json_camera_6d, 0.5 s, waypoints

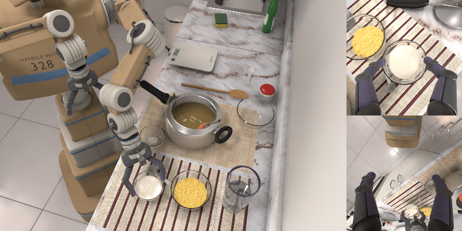R -282 -39 960, 0 61 79, 88 -38 29, 126, tips 0 -74 146, 0 74 147. L -81 219 896, 28 89 36, -86 40 -31, 88, tips 0 54 146, 0 -51 147. Camera 919, 0 -61 -79
{"right": {"position": [-0.282, -0.039, 0.960], "rotation": [-0.478, -0.696, 0.536, 0.879, -0.377, 0.293], "gripper": 0.126, "thumb": [0.000, -0.074, 0.146], "index": [0.000, 0.074, 0.147]}, "left": {"position": [-0.081, 0.219, 0.896], "rotation": [0.417, 0.221, -0.881, -0.864, 0.396, -0.310], "gripper": 0.088, "thumb": [0.000, 0.054, 0.146], "index": [0.000, -0.051, 0.147]}}

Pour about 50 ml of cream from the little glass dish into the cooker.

{"right": {"position": [-0.282, -0.039, 0.960], "rotation": [-0.477, -0.695, 0.537, 0.879, -0.377, 0.293], "gripper": 0.126, "thumb": [0.000, -0.074, 0.146], "index": [0.000, 0.074, 0.147]}, "left": {"position": [-0.056, 0.122, 0.886], "rotation": [0.520, 0.167, -0.837, -0.780, 0.493, -0.386], "gripper": 0.073, "thumb": [0.000, 0.028, 0.144], "index": [0.000, -0.014, 0.142]}}
